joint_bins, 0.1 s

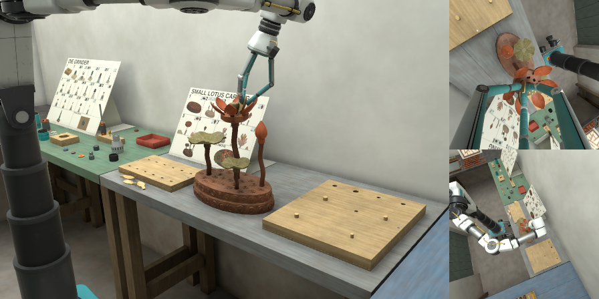R joints 90 60 -99 68 -68 91 62, 534 -366 309, -19 30 -94, -53 77 35, 1, tips 0 -13 198, 4 1 199, -4 1 200. Torso joints 487. Base. Camera -303 -1208 543, 63 71 -31, 74 -68 -4

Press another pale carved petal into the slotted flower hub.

128 128 128 128 128 128 128 0 128 116 130 145 138 135 110 139 136 128 128 128 128
